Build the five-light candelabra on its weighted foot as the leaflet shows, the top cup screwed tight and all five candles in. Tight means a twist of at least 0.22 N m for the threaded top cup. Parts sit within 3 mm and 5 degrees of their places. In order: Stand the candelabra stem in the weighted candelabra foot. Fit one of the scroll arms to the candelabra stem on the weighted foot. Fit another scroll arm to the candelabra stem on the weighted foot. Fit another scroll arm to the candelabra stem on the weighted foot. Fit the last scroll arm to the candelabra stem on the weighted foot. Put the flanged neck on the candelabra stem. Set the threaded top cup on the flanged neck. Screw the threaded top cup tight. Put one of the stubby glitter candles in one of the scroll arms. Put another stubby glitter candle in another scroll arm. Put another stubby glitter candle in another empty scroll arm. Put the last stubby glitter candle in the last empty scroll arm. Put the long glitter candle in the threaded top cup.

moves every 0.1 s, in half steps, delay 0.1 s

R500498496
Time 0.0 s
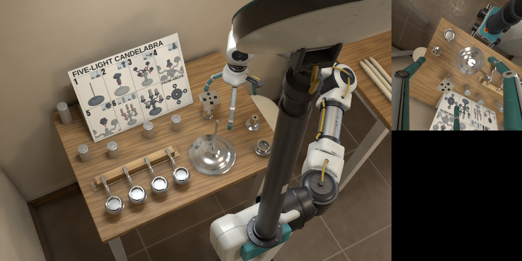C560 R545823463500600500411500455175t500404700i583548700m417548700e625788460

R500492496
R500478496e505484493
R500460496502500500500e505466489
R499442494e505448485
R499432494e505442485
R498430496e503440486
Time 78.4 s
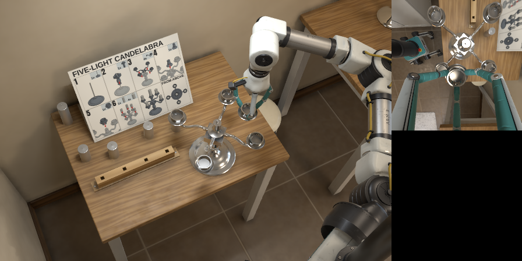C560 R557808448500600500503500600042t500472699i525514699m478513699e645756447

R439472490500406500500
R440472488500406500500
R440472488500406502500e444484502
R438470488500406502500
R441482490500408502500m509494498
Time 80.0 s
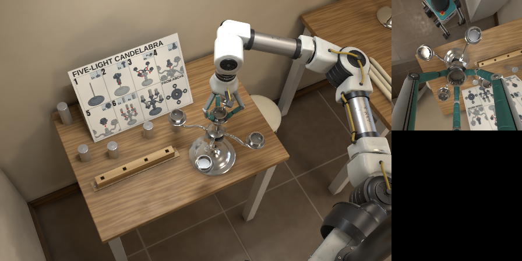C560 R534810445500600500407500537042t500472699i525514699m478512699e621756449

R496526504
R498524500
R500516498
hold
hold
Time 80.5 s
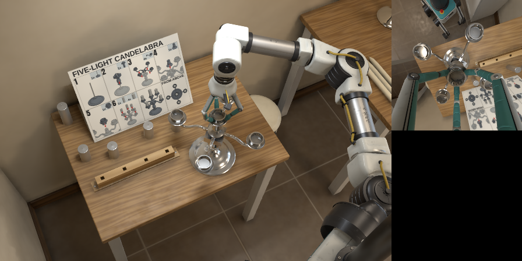C560 R534815446500600500407500537042t500472699i525514699m478513699e621758449

hold
R502498498502524500500i487489495m508494497
R504498498502552500500
R504498498502592500500
R506498497500622500500e506494499
R506498495500640500500
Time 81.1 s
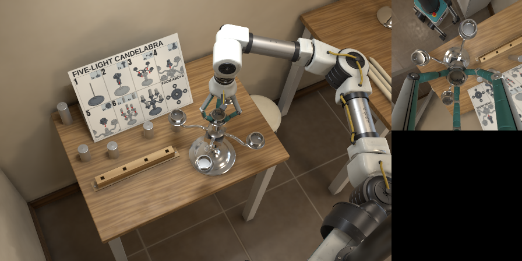C560 R534815446500600501419499559042t500472699i525513699m479513699e622758449

R506498495500648500500
R505498493502650500500
R505498493500650500500t501510498i485491496m506494498
R505498493500650500500
R505498491500650500500e506496501
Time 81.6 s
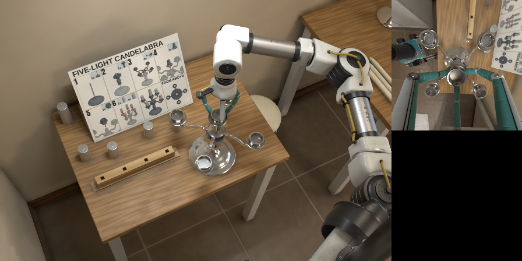C560 R535815446501600500523499597042t500471699i526513699m479512698e622757449

R503498492502650500500
R503498492502650500500
R501498492500652500500
R501498492500652500500t501511497i483492495m505496498
R499500492500650498500
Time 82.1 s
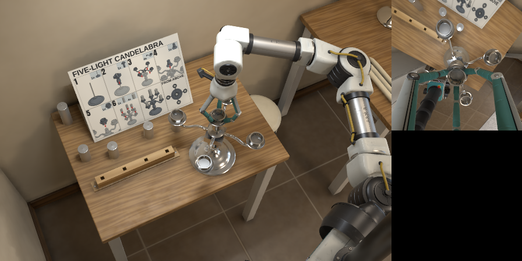C560 R535815445500600500594500534042t500471699i526512699m479511698e623756449

R499498492500650498500e500496500
R499498492500650498500e500494498
R499498494500650500500t501512498i485493496m506498499e502494500
R497498494500650500500
R497500494500650500500
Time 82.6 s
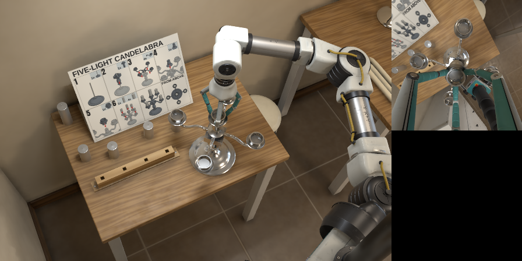C560 R534815444500600500573500431042t500470699i524513699m477510698e622755449

R498498496500652500500t501512497i487491496m508499498
R498498496500652500500
R498498498498650500500e500494500
R498498498498650500500
R500498500498650500500
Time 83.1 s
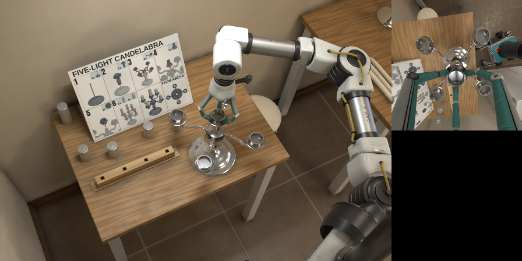C560 R533815445499600500461499408042t500471699i524513699m477511699e622754449

R500498500500646500500t501511498i488490497m508499499
R500498500500626500500
R500498498500598500500
R500498496500560500500
R500498496500530500500
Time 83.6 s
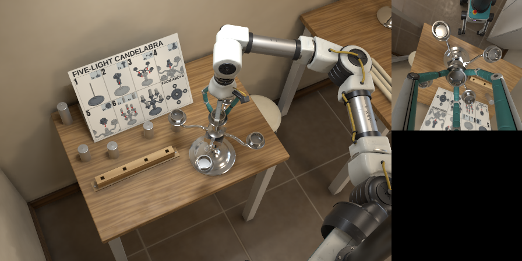C560 R533815446499600500403499476042t500472699i525514699m477512699e622754449

hold
Rt501510498i487489495
hold
hold
R500498496500496500500t500505499i494494498m504499499
R500498496500494500500t500501500i500500501m500500501
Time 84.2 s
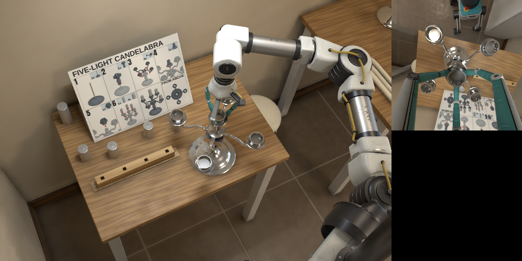C560 R533815446499600500401499483042t500471699i525514699m477512699e622754449

Rt500499500i501500500m499501500
R500498496500494500500t500498500i501501500m499501500
R499498494500478500500t500498500i502501500m498501500
R501498494500456498500t500498500i503501500m498502500e504498502
R501498494500420498500t500496500i504502500m494504500
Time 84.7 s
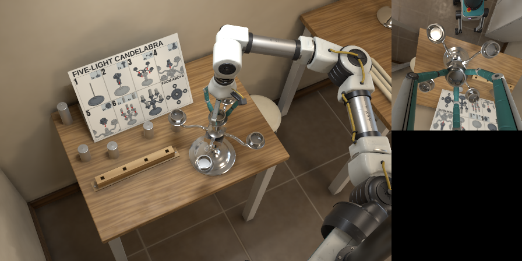C560 R533816445499600500404499471048t500468699i527516699m475513699e622754449

R501496494500390500500m495504500
R503496494500368500500
R506496495500360500500i501501500
R504496496502358500500
R504496498502358500500e502500502
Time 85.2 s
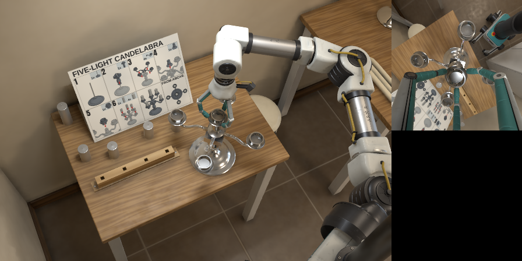C560 R534815445500600499455499411057t500465699i530517699m470517699e622754449

R502496498502358500500
R502496498500358500500
R500496496500358500500
R500498496500358500500
R500498496500358500500e500502500
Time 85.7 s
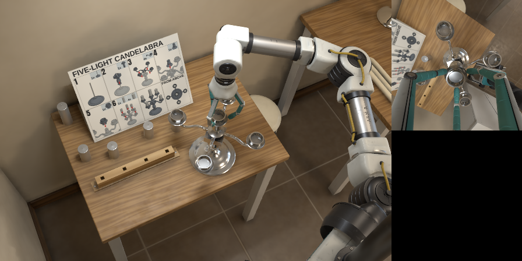C560 R534815445500600500563500422057t500465699i530518699m470517699e622755449

R500498498500358500500
R500498498500358500500
R502500496500356500500
R500498496500356500500
R500496496500358502500
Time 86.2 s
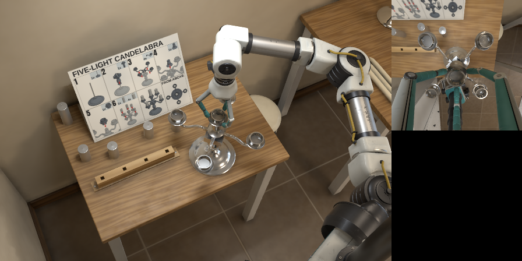C560 R534815445501600500600499505057t500465699i530518699m470517699e622756449

R500496496500358502500
R502498498500358500500e508504501
R502498498500358500500
R500498498500358500500
R500494496500358500500
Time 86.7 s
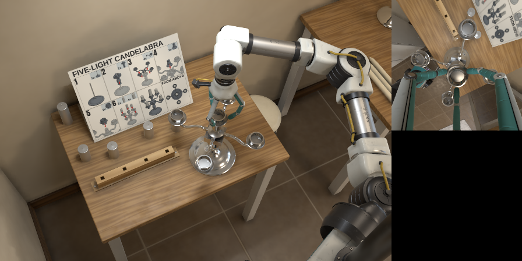C560 R534815445500600500536500593057t500465699i530518699m470517699e622757449

R500496496500358500500e502500500
R500498496500358500500
R500498498500358500500
R500500496500356500500
R500498498500360500500
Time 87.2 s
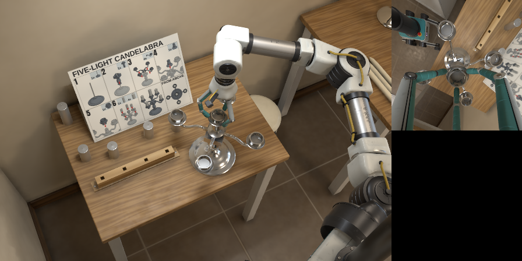C560 R534815445500600500446500584057t500465699i530518699m470517699e622757449

R500498496500380500500
R500496496500408500500
R500498496500444500500
hold
hold
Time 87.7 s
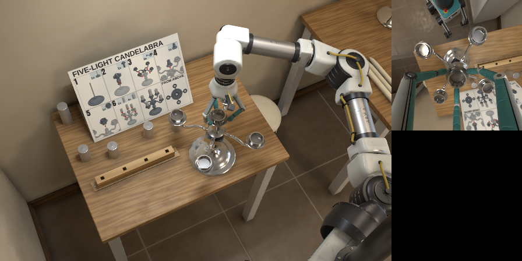C560 R534815445500600500404500527057t500465699i530518699m470517699e622758449

hold
hold
R502496498500502500500t500502500i498499500m502499500
R502496498500508500500t500507500i493496500m507496500
R502496498500524500500t500511500i490494500m510494500
R500498496502548500500t500511500i490494500m510494500e502494500
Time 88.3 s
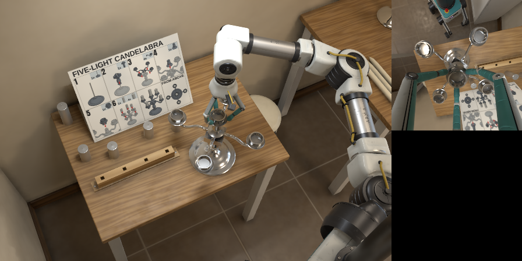C560 R534815445500600500404500528048t500470699i526515699m474515700e622758449

R500498496502582500500t500499500i498499499m502499499
R500498496500612500500t500502498i492497497m507496497
R500498496500632500500t500506498i487495496m512492496
R502498498500640500500t500509498i485493496m514491496
R502498496500642500500i485494496e502494500
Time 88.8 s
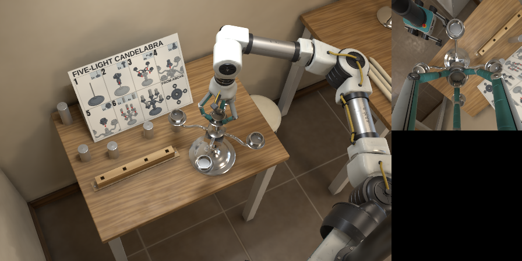C560 R534815445500600500444500583042t500474698i526512699m476515699e622758449

R502498498500642500500
R502498498500642500500t500507498i484495496
R502498498500642500500
R502498498500642500500i483496496
R504496498500642500500
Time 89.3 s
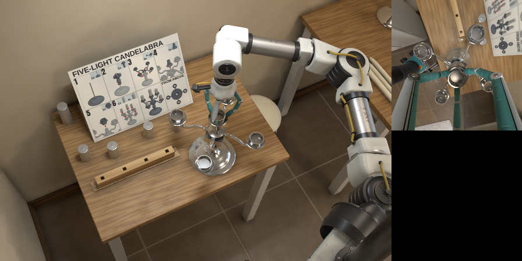C560 R534815445500600500543500590042t500474698i526511699m477514699e622757449

R504496498500642500500
R504498496500642498500e504492500
R504498496500642498500t500509498i484498496m512493496
R504496496500644498500
R504498496502644498500
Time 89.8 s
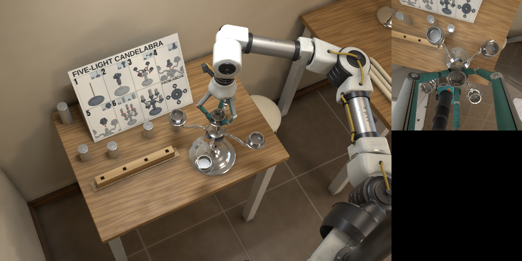C560 R534815445500600500600500508042t500473698i526511699m476513699e622756449

R503498494502642500500
R503498494500642500500
R503496494500642500500
R503498494500642500500e502494500
R503498494500642498500i486498497m514495497
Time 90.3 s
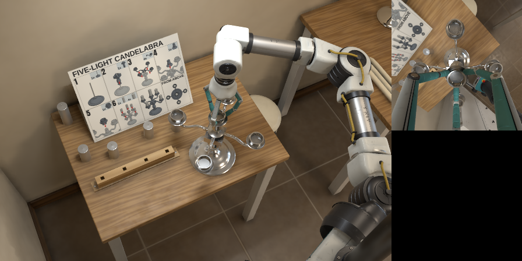C560 R534816446500600500547500412042t500473698i524511699m475513699e622755449

R503496494500642498500
R501498494500642500500
R501498494500642500500i488497497m516495496
R501498494500642500500
R501498494500642500500
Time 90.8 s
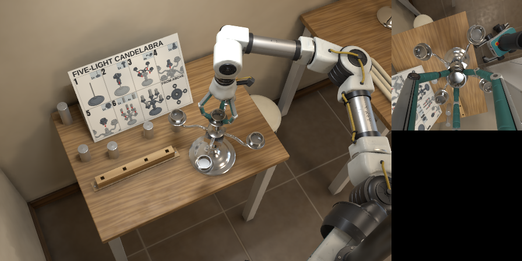C560 R534816445500600500457500410042t500474698i524512699m475513699e623754449

R499498494500638500500
R499496494500620500500
R499496494500594500500
R500496496500556500500
R500498496500528500500
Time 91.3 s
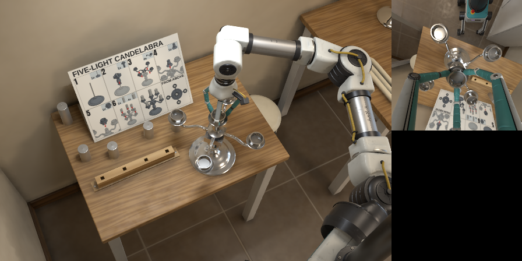C560 R534816445500600500403500476042t500474698i524512699m475515699e622755449

hold
Ri486496497
hold
hold
R500496496500496500500t500503499i493498498m508496498
R500496496500494500500t500501500i500499500m500500501
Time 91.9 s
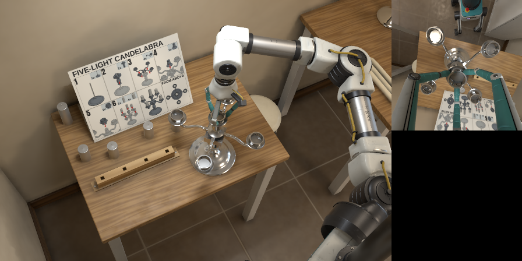C560 R534816445500600500402500483042t500474698i524512699m475515699e622755449

R500496496500494500500t500499500i501500500m499501500
R500498496500494500500t500499500i501501500m499501500
R500498496500478500500t500498500i502501500m499501500
R500498496500456500500t500497500i502502500m498502500
R500498496500420500500t500493500i504503500m496503499
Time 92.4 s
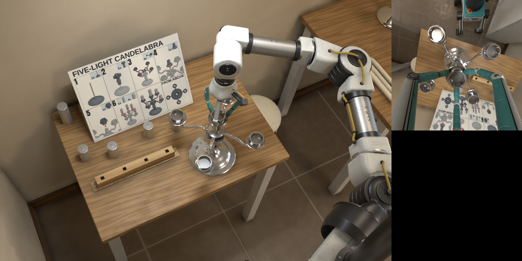C560 R534816445500600500404500474047t500472698i527513699m472516700e622755449

R502498496500388500500i504504500m497502499
R502498498500368500500t500496501m498501500
R502496498500360500500
R500496498500358500500
R500496496500358500500e502488500
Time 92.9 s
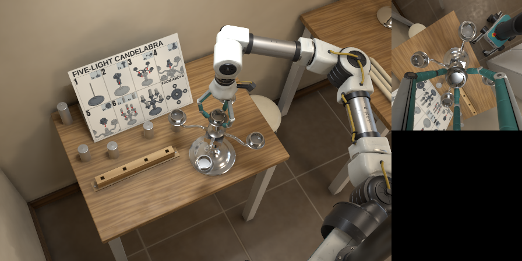C560 R534816445500600500456500410058t500465699i531517699m469518700e622756449

R500498496500358500500
R500498496502358500500
R500498496500358500500
R500498496500358500500
R500498498500358500500
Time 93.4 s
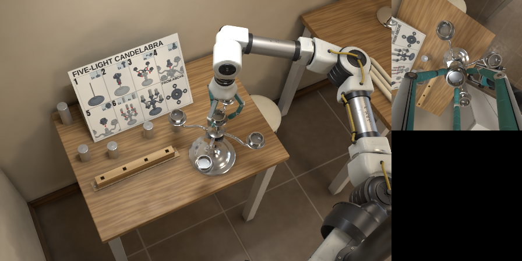C560 R534816445500600500556500417058t500465699i531517699m469518700e622755449

R502498498500358502500
R502496498500358502500
R502496496500358500500
R500496496500358500500
R500498496500356500500
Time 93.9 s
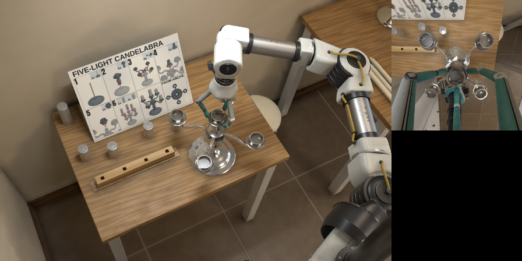C560 R535815445500600500599500517058t500465699i531517699m469518700e622757449

R500498496500356500500e502494500
R500498498500358500500
R500496496500358500500
R500498496500358500500
R500498496500358500500
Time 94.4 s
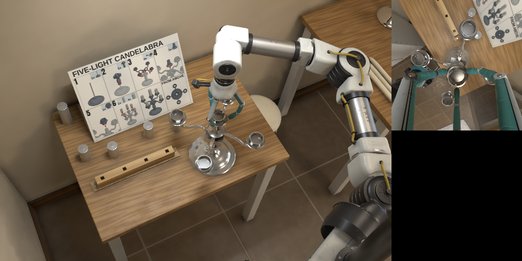C560 R534815445500600500544500590058t500465699i531517699m469518700e622756449

R500498498500358500500
R500498498500358500500
R500498498500358500500e502500500
R500496496500358500500
R502496496500362500500
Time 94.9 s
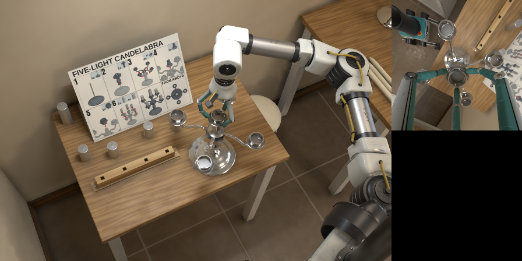C560 R534816445500600500444500583058t500465699i531517699m469518700e622758449

R502498496500380500500
R500498498500406500500
R500498498500442500500
hold
hold
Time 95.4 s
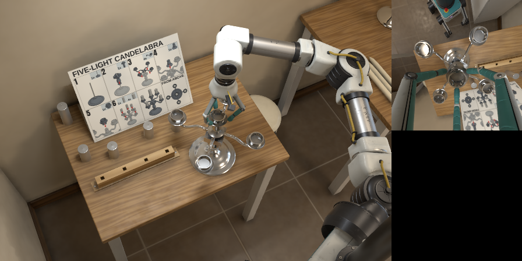C560 R534815445500600500403500525058t500465699i531517699m469518700e622758449

hold
hold
R500498496500504500500t500503500i498499500m503498500
R500498496500508500500t500508500i493497500m507495500
R500498496500526500500t500512500i490495500m511494500
R500496496500546500500t500512500i490495500m511494500
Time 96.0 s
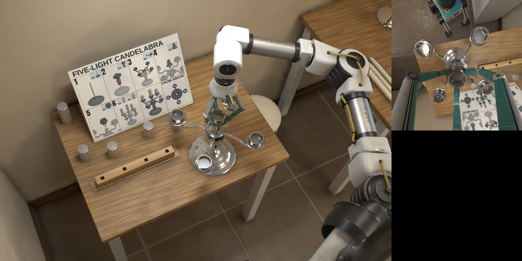C560 R534816445500600500404500529045t500473699i525515699m474515700e622758449

R500496496500582500500t500500499i499499500m503499499
R500498496500612500500t500503498i493497498m507494497
R500498496500632500500t500507497i487495496m512491495
R502498496500640500500t500510497i484495495m514490495
R502496498500642500500t500509498e502494500
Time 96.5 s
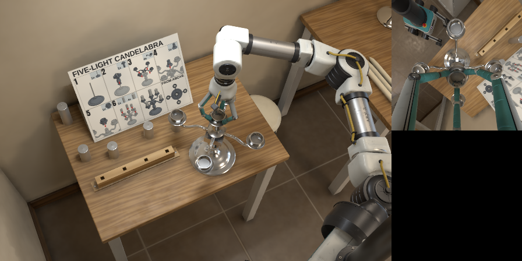C560 R534816445500600500452500588042t500475698i525513699m476515699e622758449

R502496498500642500500
R502496498500644500500i485496496
R504496498500644500500i484496496m512490496
R504496498500644500500
R504496498500642498500
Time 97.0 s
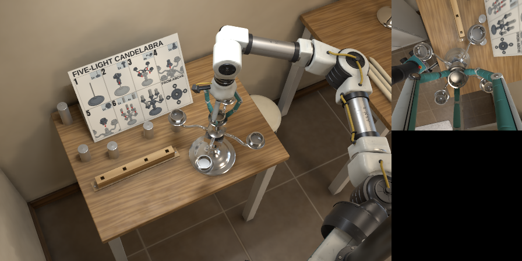C560 R534816445500600500543501590042t500474699i525513699m476514699e622758449

R504496498500642498500
R504496496502642498500i484498496e502494500
R506498495502644498500
R506496495502644500500
R506496495500644500500
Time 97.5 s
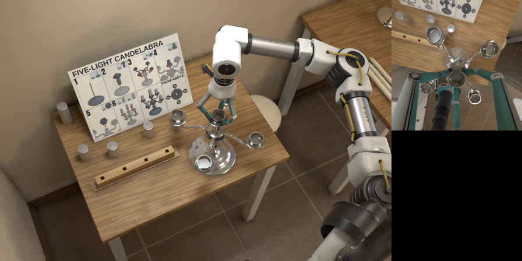C560 R534816445500600500600500508042t500473699i525512699m476513699e622757449

R503496494500642500500m512493497
R503496494500642500500
R503496494500642498500e502496500
R503496494500642498500i486498497m514494496
R501496494500642498500
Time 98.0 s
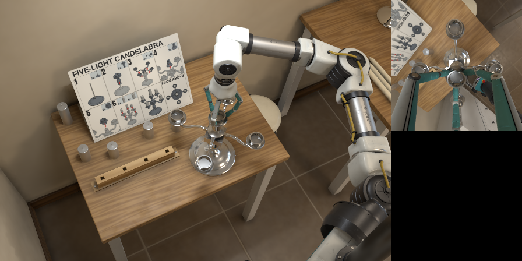C560 R534816446500600500557500418042t500473699i523513699m474512700e622757449

R501498494500642500500
R501498494500642500500
R501496494500644500500e502494500
R501496494500644500500m516494496
R499496494500642500500
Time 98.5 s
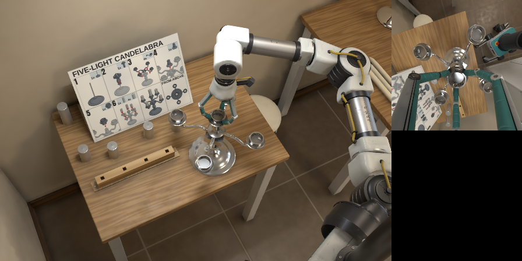C560 R534816445500600500447500415042t500474699i523514699m474513700e622756449

R499498494500638500500i488496497m516494496
R499498494500620500500
R499496494500594500500
R500496496500558500500
hold
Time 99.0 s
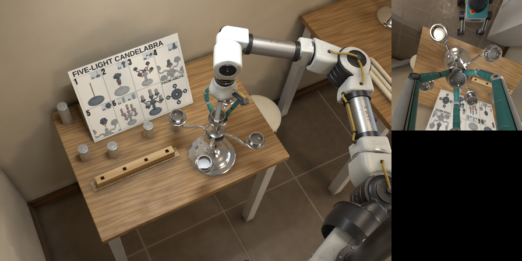C560 R534816445500600500403500476042t500475699i523514699m474514700e622756449

hold
Ri486495496
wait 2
R500496496500496500500t500504499i493498498m508496498
R500496496500494500500t500501500i500500501m500500501
Rt500499500i501500500m499501500
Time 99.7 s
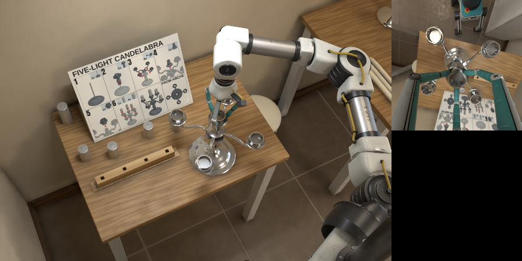C560 R534816445500600500402500482042t500475699i524514699m474514700e622756449

R500498496500494500500t500498500i501501500m499501500
R500498496500478500500i502501499m499501499
R500498496500456500500t500498500i502502500m498502500
R500498498500420500500t500494500i505503500m496503499
R500498498500390500500t500494501m497502500e502498500
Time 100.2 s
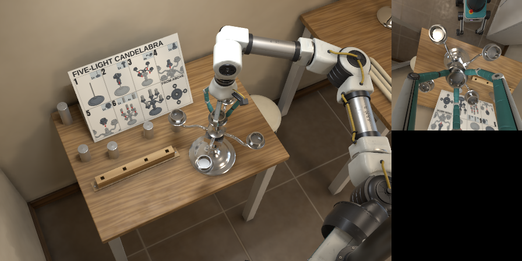C560 R534816445500600500405500470048t500472699i526515699m472516700e622756449

R500498498500368500500t500495500m499501500
R502496496500360500500t500498500
R502498496500358500500
R500498496500358500500
R500498498500358500500
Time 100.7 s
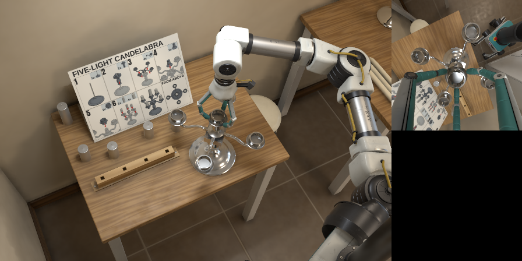C560 R534816445500600500465500406057t500465699i530518699m469518700e622756449

R500498496500358500500
R500496498500358500500
R500498496500358502500e506500501
R500498496500358502500
R502498498500356502500
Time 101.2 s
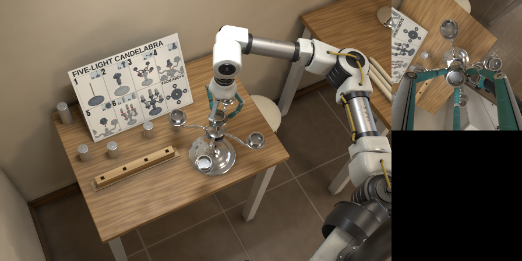C560 R534816445500600500571500430057t500465699i530518699m469518700e622757449

R502494498500356500500
R502494496500358500500
R500498496500358500500e504502500
R498498496500358500500
R500498496500358500500
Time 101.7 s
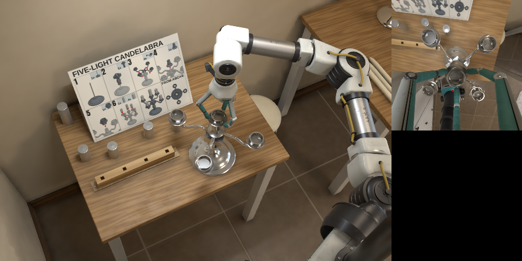C560 R535816445500600500599500517057t500465699i530518699m469518700e622757449

R500498496500358500500
R500498498500358502500
R500498498500358502500
R502498498500358500500e504498500
R502498496500356500500
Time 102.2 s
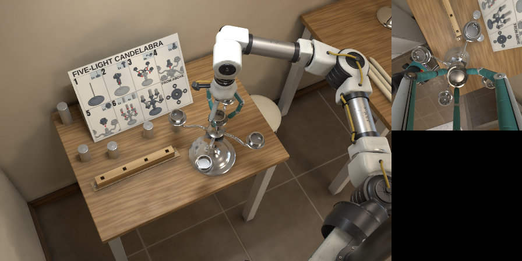C560 R534816445500600500525500597057t500465699i530518699m469518700e622758449

R500496496500356500500
R500498496500358500500
R500498498500358500500
R500498496500362500500
R500498496500380500500
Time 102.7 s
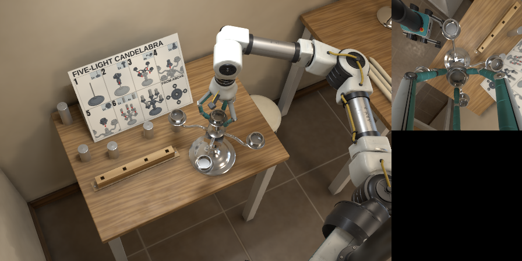C560 R534816445500600500429500570057t500465699i530518699m469518700e622758449

R500498496500406500500
R500498498500442500500
hold
hold
hold
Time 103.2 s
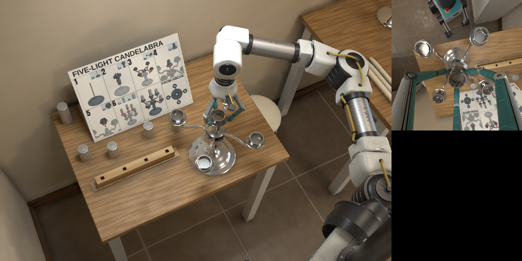C560 R534816445500600500403500524057t500465699i530518699m469518700e622759449

hold
R500496496500504500500t500502500i498499500m503499500
R500496496500510500500t500508500i493496500m508496500
R500496496500526500500t500511500i490494500m511494500
R502498496502546500500t500511500i490494500m511494500
R502498496502582500500t500500499i499499500m503498499
